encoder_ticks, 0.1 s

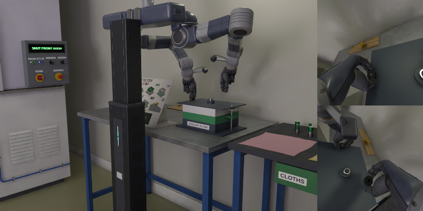R joints 85 97 -111 119 103 -34 -27, 373 -243 1078, 0 0 -100, 65 76 0, 23, tips 15 25 125, 24 64 126, 6 64 125, -10 43 56, -22 42 51. L joints -19 86 -114 100 65 -100 154, 316 -53 1016, -1 0 -100, -86 -51 0, 24, tips 16 -27 124, 24 -65 125, 7 -65 125, -10 -40 61, -21 -40 55. Torso joints 730. Base. Camera -962 -1181 1270, 66 73 -17, 74 -67 -1
3016,3153,788,3404,3222,1663,1742,23,15,25,125,24,64,126,6,64,125,-10,43,56,-22,42,51,1834,3031,747,3183,2790,913,3800,24,16,-27,124,24,-65,125,7,-65,125,-10,-40,61,-21,-40,55,730,0,0,2048

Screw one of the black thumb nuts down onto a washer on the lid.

3016,3154,788,3404,3222,1663,1743,8,17,41,121,22,53,123,6,61,124,-11,42,56,-21,42,52,1835,3031,747,3184,2790,913,3800,9,18,-49,117,22,-56,122,6,-54,121,-10,-40,58,-21,-40,53,730,0,0,2048
